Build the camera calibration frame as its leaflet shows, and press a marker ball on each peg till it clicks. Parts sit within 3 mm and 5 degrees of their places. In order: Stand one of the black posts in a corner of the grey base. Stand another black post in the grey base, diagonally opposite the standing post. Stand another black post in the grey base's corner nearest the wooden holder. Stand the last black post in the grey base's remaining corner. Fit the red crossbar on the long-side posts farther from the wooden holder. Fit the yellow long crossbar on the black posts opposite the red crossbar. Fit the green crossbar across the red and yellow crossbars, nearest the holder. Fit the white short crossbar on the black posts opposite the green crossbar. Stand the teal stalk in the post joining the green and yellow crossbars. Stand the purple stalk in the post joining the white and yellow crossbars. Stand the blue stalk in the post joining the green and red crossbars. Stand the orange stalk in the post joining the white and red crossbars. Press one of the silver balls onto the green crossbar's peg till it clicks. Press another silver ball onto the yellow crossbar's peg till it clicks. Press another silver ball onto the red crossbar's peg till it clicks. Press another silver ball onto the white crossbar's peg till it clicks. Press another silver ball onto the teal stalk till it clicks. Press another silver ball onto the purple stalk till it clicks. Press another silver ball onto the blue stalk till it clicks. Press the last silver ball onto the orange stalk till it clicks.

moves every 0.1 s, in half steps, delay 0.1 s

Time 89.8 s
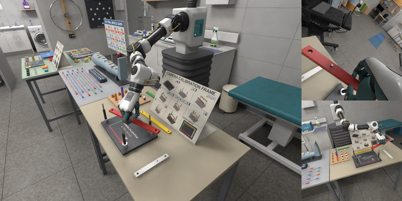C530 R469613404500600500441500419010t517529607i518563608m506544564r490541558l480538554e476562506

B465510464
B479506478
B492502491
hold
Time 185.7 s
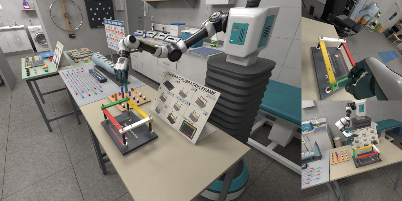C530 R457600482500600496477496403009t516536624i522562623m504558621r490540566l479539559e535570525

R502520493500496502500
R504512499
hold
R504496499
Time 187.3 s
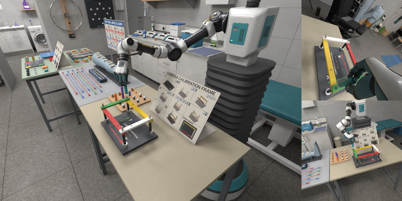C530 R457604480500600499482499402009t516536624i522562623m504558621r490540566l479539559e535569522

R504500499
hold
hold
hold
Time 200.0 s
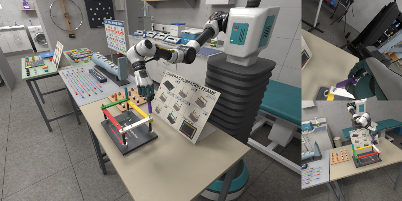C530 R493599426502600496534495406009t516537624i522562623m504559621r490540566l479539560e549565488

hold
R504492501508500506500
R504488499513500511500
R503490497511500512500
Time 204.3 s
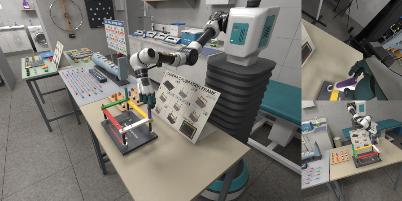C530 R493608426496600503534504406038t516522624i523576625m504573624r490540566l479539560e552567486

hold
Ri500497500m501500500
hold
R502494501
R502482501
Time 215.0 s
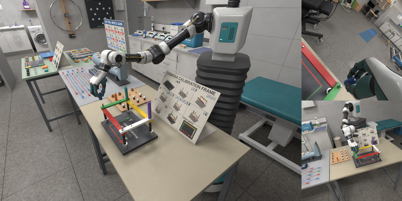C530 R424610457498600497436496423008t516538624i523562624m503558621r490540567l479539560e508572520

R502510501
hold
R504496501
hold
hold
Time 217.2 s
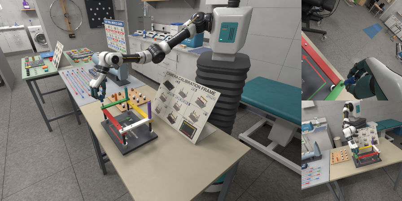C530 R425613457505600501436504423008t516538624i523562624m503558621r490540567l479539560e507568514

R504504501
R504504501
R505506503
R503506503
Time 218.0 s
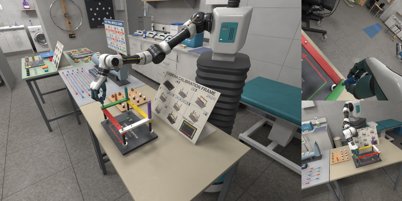C530 R425616457505600501436504423008t516538624i523562624m503558621r490540567l479539560e508569513

R504504501
R504504501
R505506503
R505506503
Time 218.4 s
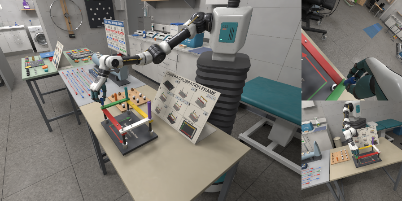C530 R425618457505600501436504423008t516538624i523562624m503558621r490540567l479539560e508569513

R505506503
R504506501
R504506501
R504506501
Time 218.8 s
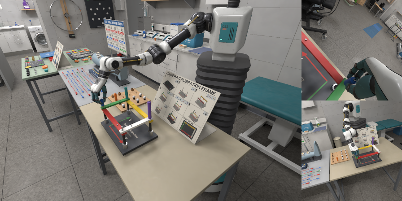C530 R425620457505600501436505423008t516538624i523562624m503558621r490540567l479539560e508569512

R504506501
R504504501
R505504503
hold
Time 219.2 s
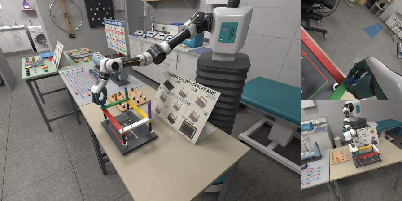C530 R425622457505600501436505423008t516538624i523562624m503558621r490540567l479539560e509569511

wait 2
R504496501
Rt500511497i499495499m501496498
Rt500504499i500498499m500498499
Rt500499500i500501500m500501500
Rt500497500i500503500m499503500
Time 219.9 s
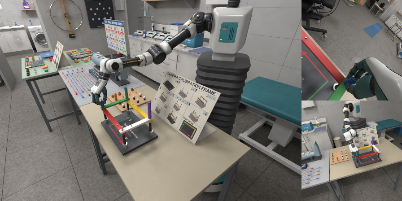C530 R425622457505600501436504423008t516537625i523562624m503558621r490540567l479539560e509569511

Rt500495499i500505500m499505500
Rt500480499i500516501m500518503
Rt499483500i501513501m502517504
Rt499488500i501507501m502510503
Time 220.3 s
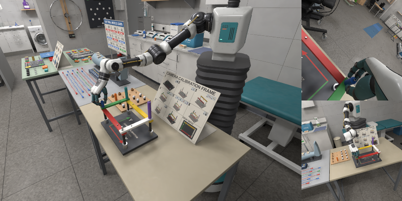C530 R425623457505600501436505423021t516531624i523569624m502565621r490540567l479539560e509569511

Ri500499500m503501501
R505494503m502498501
Ri500499500m502499501
Rm501500501
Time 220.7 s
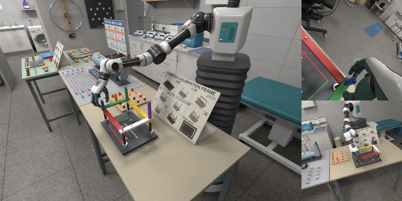C530 R425622457505600501436504423042t515519624i523575625m505575625r490540567l479539560e509569511

R504492501
R504480501
R505468503
R502454508500504500500
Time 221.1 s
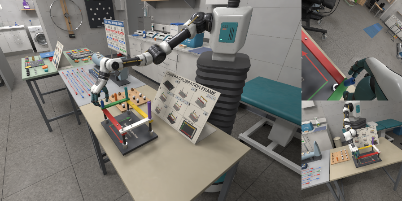C530 R424621457505600501436504423042t515518624i524575625m506575626r490540567l479539560e509569512

R498450517500510500500
R485458539499522502500
R472476562499532502500
R466490578499538502500
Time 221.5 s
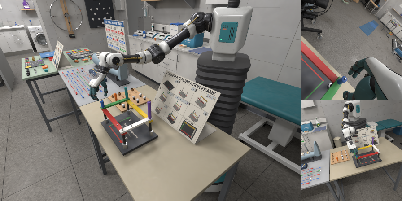C530 R422613462504600500429503430042t515518624i524575625m506575626r490540567l479539560e507570516

R466494580500538502500
R473496583500540502500
R481496583499540502500
R490496585499540504500
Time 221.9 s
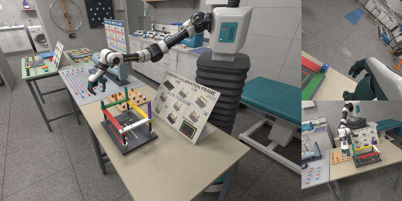C530 R415613477503600499413503451042t515518624i524575625m506575626r490540567l479539560e506571527

R495496588501538504500
R503498588500538502500
R507500587500540502500
R514506583500540502500
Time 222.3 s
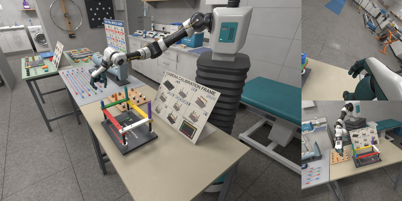C530 R414613494501600498403501475042t515518624i524575625m506575626r490540567l479539560e506570544

R520514582500540502500
R527524576500540502500
R532530570500540502500
R537538565500540502500
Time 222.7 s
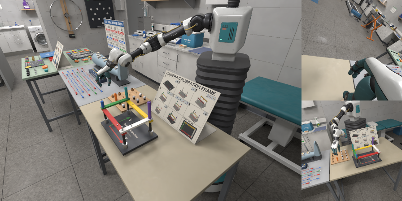C530 R418617510499600499400499502042t515518624i524575625m506575626r490540567l479539560e506563561

R538542561502538501500
R539548558502538501500
R538550554502538501500
R534550545502534501500
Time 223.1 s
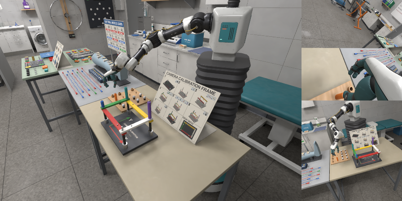C530 R424627522497600500404497528042t515518624i524575625m506575626r490540567l479539560e507557569

R526544531502526501500
R514536517500516500500
R508528506500506500500
R504514499
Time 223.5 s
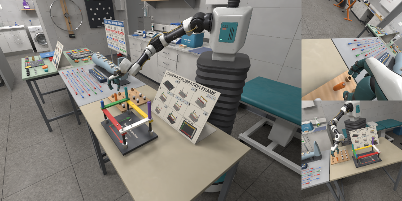C530 R428635527497600501410496543042t515518624i524575625m506575626r490540567l479539560e511566570

R503504497
hold
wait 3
R501498498
hold
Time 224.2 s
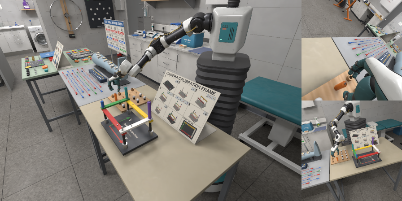C530 R428637527497600501409496542042t515518624i524575625m506575626r490540567l479539560e513569569

hold
hold
R500514500t500504501i500496501m500496500
R500536498
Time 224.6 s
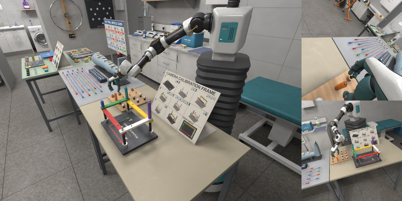C530 R428637527497600501410496542042t515518624i524575625m506575626r490540567l479539560e513570568

R501552498t500504500i500496500
R501548498t500506499i500497499m500497499r500500499l500500499
R502534500t500501500i500499500m500499500l500500499
R504522499l501500500
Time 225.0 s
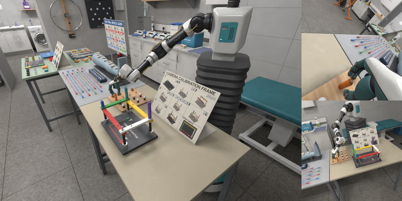C530 R428646527497600501409497542032t515523624i524571625m506571625r490540566l479539560e517579563

Rt500498500m500501500l500500501
hold
hold
R502496500
Rl501500500
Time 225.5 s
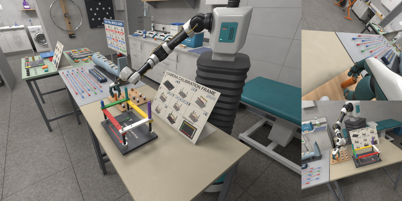C530 R428649527497600501409496542033t515523624i524571626m506571625r490540566l478539560e518581561

Rt500507501i498497500m498496501
Rt501511499i498492498m498492497
Rt501512499m498492497
Rt502513498i499492498m499492497
Rt502512498i500492498m500493497
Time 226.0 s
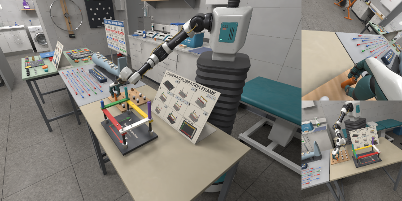C530 R428649527497600501409496542015t516533624i522564624m504563623r490540566l479539560e518581561

Rt501512497i500492497m500493496
Rt501515496m500493497
Rm500493496
Rt500515495i499494498m501493496
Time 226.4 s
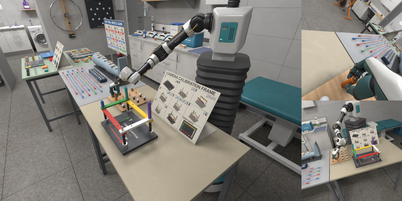C530 R428649527497600501409496542009t516536624i523562624m504559621r490540566l479539560e518581561

Rt500515495i499493498
hold
hold
hold
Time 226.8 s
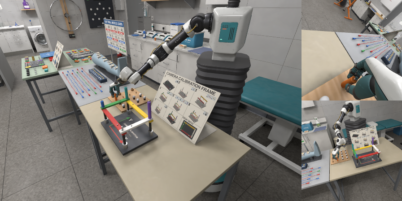C530 R428649527497600501409496542009t516536624i523562624m504559621r490540566l479539560e518581561

R502484500
R502468500
R500450500
R501436496500496502500
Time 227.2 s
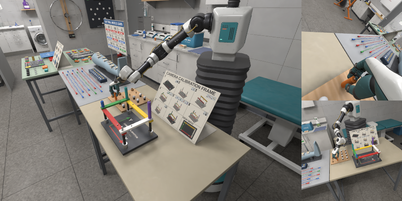C530 R428646527497600501409496542009t516536624i523562624m504559621r490540566l479539560e517580562

R500420473500486502500
R499412447502474500500
R498410424501464498500
R497412414500462498500
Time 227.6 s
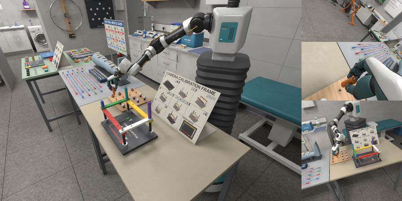C530 R427631520496600502405495532010t516536624i523562624m504559621r490540566l479539560e512569568

R498414408500462500500
R499418405500462500500
R500424401500462500500
R504432398500462500500
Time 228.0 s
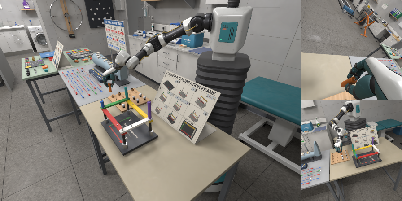C530 R427616503496600501400496506010t516536624i523562624m504559621r490540566l479539560e508564564

R509440393500462500500
R514450388500460500500
R519460386498462500500
R523470383498462500500
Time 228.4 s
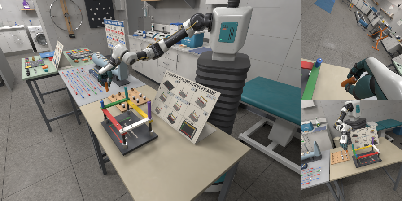C530 R428605482496600500402496480010t516536624i523562624m504559621r490540566l479539560e508573548

R527480384500462502500
R531488383500462502500
R535494384500462500500
R538494388500462500500
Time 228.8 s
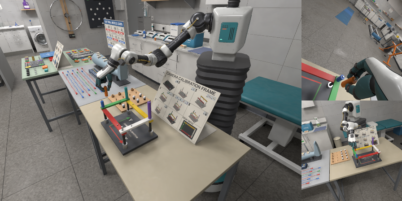C530 R433602459496600498410496456010t516536624i523562624m504559621r490540566l479539560e512579526

R544496386498462500500
R548496387499462502500
R554496392499462502500
R556494393500462500500
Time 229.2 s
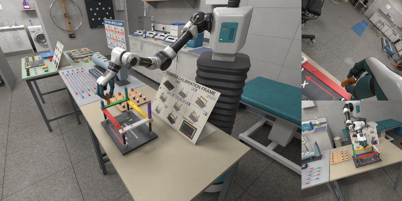C530 R441602436497600498424496435010t516536624i523562624m504559621r490540566l479539560e517578507

R561496396500462500500
R563496398498462500500
R565500404498464500500
R561502413498466500500
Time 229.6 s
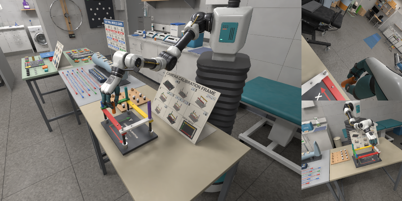C530 R452602416498600497444496418010t516536624i523562624m504559621r490540566l479539560e523574492

R550510434500474500500
R533520459500484500500
R516526482500492500500
R507526496
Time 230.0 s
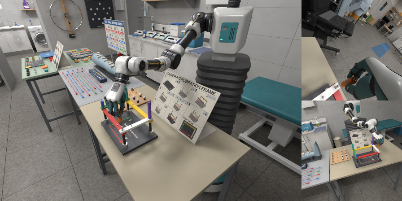C530 R460606404498600497457496410010t516536624i523562624m504559621r490540566l479539560e527569483

R502514501
R503504503
hold
hold
hold
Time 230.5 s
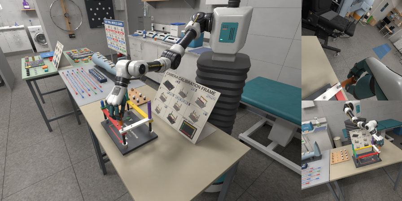C530 R460609403498600497458496409010t516536624i523562624m504559621r490540566l479539560e527569482

hold
R505496503
hold
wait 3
R502498501500500498500
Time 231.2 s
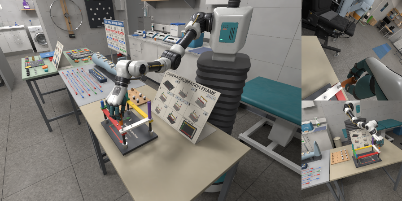C530 R461609404498600497458496409010t516536624i523562624m504559621r490540566l479539560e528570483

R502502501501500498500
R502504501503500497500
R504504501505500497500
R504504501503500497500
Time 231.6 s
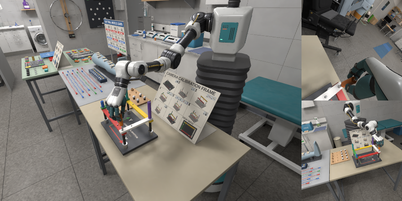C530 R460610404500600498458498409010t516536624i523562624m504559621r490540566l479539560e527568482

R502504501
R503504503
R503502503
R503502503
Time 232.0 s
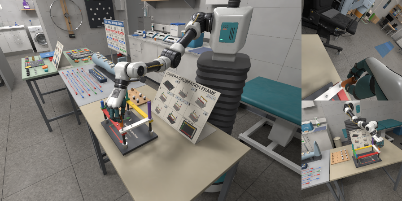C530 R460612404501600499458500409010t516536624i523562624m504559621r490540566l479539560e527567481

R504504501
R504506501
R504506501
R503506503
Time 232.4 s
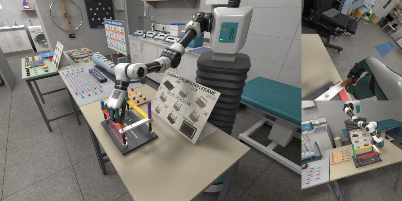C530 R460613404501600499458500409010t516536624i523562624m504559621r490540566l479539560e527567481

R503506503
R504506501
R504506501
R504506501
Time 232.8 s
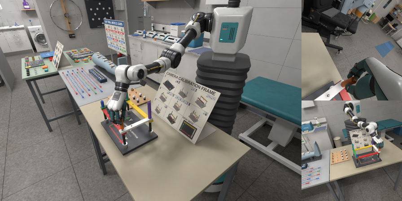C530 R460615404501600499458500409010t516536624i523562624m504559621r490540566l479539560e527567481

R503506503
R503506503
R502506501
hold
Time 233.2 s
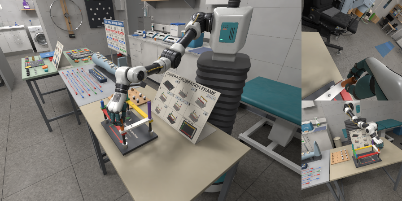C530 R460617404501600499458500409010t516536624i523562624m504559621r490540566l479539560e527567481

R504498501
hold
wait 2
Rt500508498i499496499m500496498
Rt499500500i500499500m500499500
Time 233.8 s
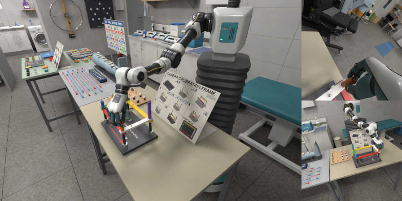C530 R460618404501600499458500409010t516536624i523562624m504559621r490540566l479539560e527567481

Rt500498500i500502500m500502500
Rt500496499i500504500m500505500
Rt500485500i500512501m500513502
Rt499478499i501520501m501522503
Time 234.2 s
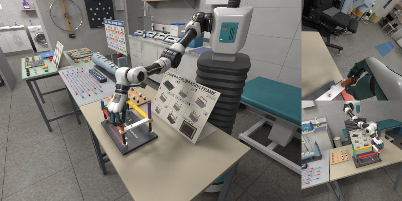C530 R460618404501600499458500409014t516534625i523564624m504561621r490540566l479539560e527567481

Rt499482500i501514501m501516504
Ri501505500m502507502
Rt500498500i500499500m501500501
hold
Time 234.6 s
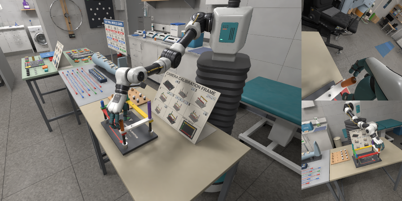C530 R460618404501600499458500409052t515514624i524581625m505580625r490540566l479539560e527567481

hold
Rm500501500
R505486503
R505474503
R502460501
R502446501
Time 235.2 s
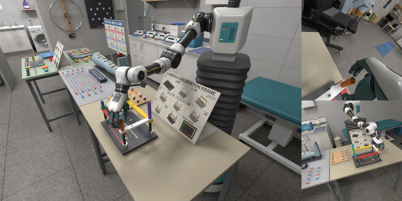C530 R461616404501600499458500409051t515514624i523580625m506580625r490540566l479539560e527567481

R495432514500494500500
R482424537500484500500
R464428564500472500500
R453436584500466500500
